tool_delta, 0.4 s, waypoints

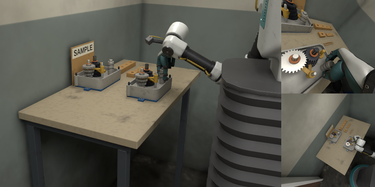R 109 390 1236, 0 100 1, -18 -1 98, 37, tips 15 21 124, 23 72 125, 7 72 125, -10 40 66, -21 39 60. Base. Camera 1261, 1 36 93, 100 -4 0

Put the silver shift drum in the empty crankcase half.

R488507434500500492499t500500500i500500500m500500500r500500499l500500499 B500500500
